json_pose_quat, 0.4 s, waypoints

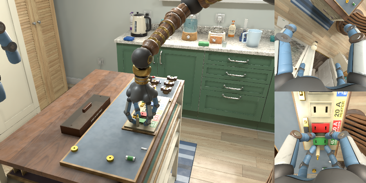R 520 -77 56, 0 0 -100, -81 58 0, 52, tips 0 -36 179, 36 0 179, 0 35 179, -36 0 179. L 522 553 510, 0 0 -100, 0 -100 0, 195, tips 0 110 179, 110 0 179, 0 -110 179, -110 0 179. Base. Camera 92 719 664, 44 -77 -46, -87 -48 -2
{"right": {"position": [0.520, -0.077, 0.056], "rotation": [0.001, -0.457, 0.890, -0.001], "gripper": 0.052, "thumb": [0.000, -0.036, 0.179], "index": [0.036, 0.000, 0.179], "middle": [0.000, 0.035, 0.179], "ring": [-0.036, 0.000, 0.179]}, "left": {"position": [0.522, 0.553, 0.510], "rotation": [0.000, -1.000, 0.000, 0.001], "gripper": 0.195, "thumb": [0.000, 0.110, 0.179], "index": [0.110, 0.000, 0.179], "middle": [0.000, -0.110, 0.179], "ring": [-0.110, 0.000, 0.179]}, "base": [0.000, 0.000, 0.000]}

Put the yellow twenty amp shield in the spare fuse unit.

{"right": {"position": [0.519, -0.077, 0.069], "gripper": 0.054, "thumb": [0.000, -0.037, 0.179], "index": [0.037, 0.000, 0.179], "middle": [0.000, 0.036, 0.179]}}
